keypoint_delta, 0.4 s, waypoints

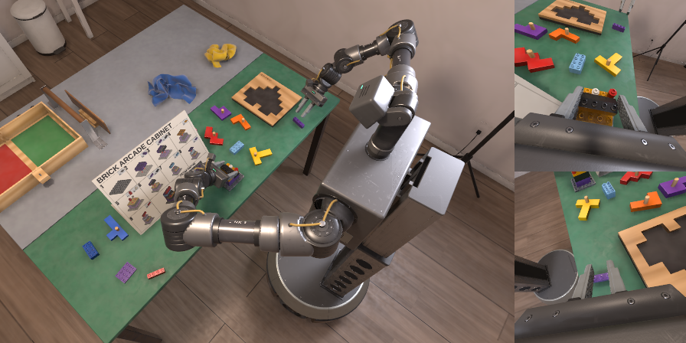R 234 1213 997, -54 71 -45, -64 0 77, 25. L -84 1219 701, 53 58 62, 76 0 -65, 63. Base. Camera 1297, 2 87 49, 100 -3 0

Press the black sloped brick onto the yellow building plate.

R500500500 L501503500491500506507500493
